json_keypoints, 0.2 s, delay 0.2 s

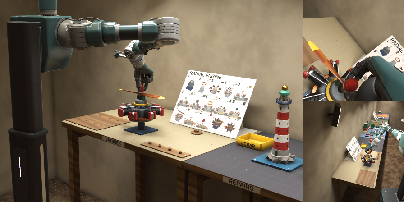R 467 -201 1014, -1 0 -100, 100 6 -1, 25, tips 14 26 124, 25 66 126, 6 66 126, -10 40 66, -21 39 59. Base. Camera -1374 -1299 1433, 85 48 -22, 49 -87 0
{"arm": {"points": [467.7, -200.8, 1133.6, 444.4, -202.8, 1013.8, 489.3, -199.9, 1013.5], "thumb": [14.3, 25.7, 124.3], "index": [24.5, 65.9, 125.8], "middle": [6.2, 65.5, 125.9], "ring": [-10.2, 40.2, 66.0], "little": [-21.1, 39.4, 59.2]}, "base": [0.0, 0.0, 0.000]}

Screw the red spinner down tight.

{"arm": {"points": [467.8, -200.7, 1134.1, 457.8, -192.2, 1014.1, 476.3, -210.7, 1014.1], "thumb": [18.5, 57.7, 113.3], "index": [21.4, 46.3, 120.0], "middle": [5.2, 52.3, 119.3], "ring": [-10.2, 40.2, 61.6], "little": [-20.3, 39.4, 55.0]}, "base": [0.0, -0.1, 0.000]}
